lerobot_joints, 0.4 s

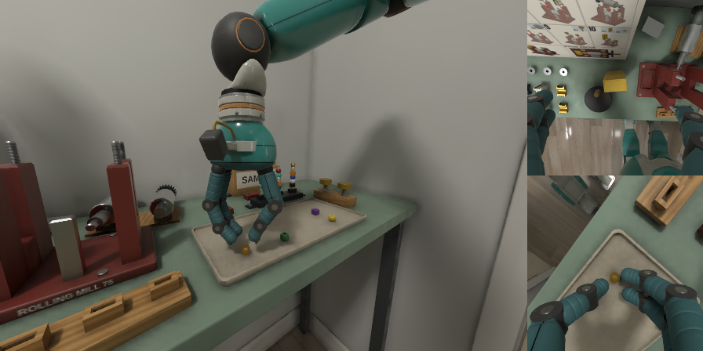R joints 141 71 -118 133 101 -58 37, 376 -159 822, -4 3 -100, 73 68 -1, 13, tips 0 -16 146, 12 14 147, -12 14 147. L joints 151 73 -97 89 -60 101 -43, 509 225 1080, 0 0 -100, 0 -100 0, 126, tips 0 75 145, 12 -74 147, -12 -74 147. Torso joints 365. Base. Head -34 10. Camera 169 -52 943, 81 -55 -18, -56 -83 0
{"right_j1.pos": 141.5, "right_j2.pos": 70.8, "right_j3.pos": -117.9, "right_j4.pos": 132.6, "right_j5.pos": 100.7, "right_j6.pos": -58.2, "right_j7.pos": 37.1, "right_grip.pos": 10, "right_thumb_x.pos": 0.0, "right_thumb_y.pos": -15.5, "right_thumb_z.pos": 145.7, "right_index_x.pos": 11.5, "right_index_y.pos": 14.5, "right_index_z.pos": 146.9, "right_middle_x.pos": -11.5, "right_middle_y.pos": 14.5, "right_middle_z.pos": 146.7, "left_j1.pos": 151.2, "left_j2.pos": 73.3, "left_j3.pos": -96.8, "left_j4.pos": 89.3, "left_j5.pos": -59.5, "left_j6.pos": 100.6, "left_j7.pos": -43.1, "left_grip.pos": 100, "left_thumb_x.pos": 0.0, "left_thumb_y.pos": 75.1, "left_thumb_z.pos": 145.4, "left_index_x.pos": 11.5, "left_index_y.pos": -74.0, "left_index_z.pos": 146.6, "left_middle_x.pos": -11.5, "left_middle_y.pos": -74.0, "left_middle_z.pos": 146.6, "t1.pos": 365.0, "forward.pos": 0.0, "left.pos": 0.0, "turn_left.pos": 0.0, "pan.pos": -34.3, "tilt.pos": 10.5}

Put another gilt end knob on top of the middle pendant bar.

{"right_j1.pos": 142.2, "right_j2.pos": 69.7, "right_j3.pos": -118.5, "right_j4.pos": 134.1, "right_j5.pos": 97.5, "right_j6.pos": -58.6, "right_j7.pos": 43.3, "right_grip.pos": 10, "right_thumb_x.pos": 0.0, "right_thumb_y.pos": -15.5, "right_thumb_z.pos": 145.8, "right_index_x.pos": 11.5, "right_index_y.pos": 14.1, "right_index_z.pos": 146.4, "right_middle_x.pos": -11.5, "right_middle_y.pos": 14.1, "right_middle_z.pos": 146.2, "left_j1.pos": 151.2, "left_j2.pos": 73.4, "left_j3.pos": -96.8, "left_j4.pos": 89.4, "left_j5.pos": -59.5, "left_j6.pos": 100.6, "left_j7.pos": -43.1, "left_grip.pos": 100, "left_thumb_x.pos": 0.0, "left_thumb_y.pos": 75.1, "left_thumb_z.pos": 145.4, "left_index_x.pos": 11.5, "left_index_y.pos": -74.0, "left_index_z.pos": 146.6, "left_middle_x.pos": -11.5, "left_middle_y.pos": -74.0, "left_middle_z.pos": 146.6, "t1.pos": 365.0, "forward.pos": 0.0, "left.pos": 0.0, "turn_left.pos": 0.0, "pan.pos": -34.3, "tilt.pos": 10.5}
